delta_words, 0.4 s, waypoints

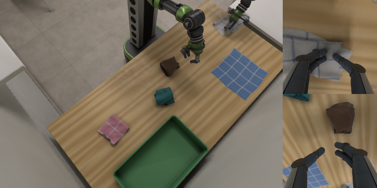R 275 842 509, 0 100 0, -50 0 87, 25, tips 0 -21 145, 12 20 147, -12 20 146. L 592 953 813, 0 100 0, -74 0 -67, 13, tips 0 15 145, 12 -15 146, -12 -15 146. Base. Camera 1750, 1 94 33, 100 -1 0

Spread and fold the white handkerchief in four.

R right 0 open 1t500500500i500501500m500500500 L left 15 down 2 near 14 tipaway 1 open 1t500501500m500500500 B500500500
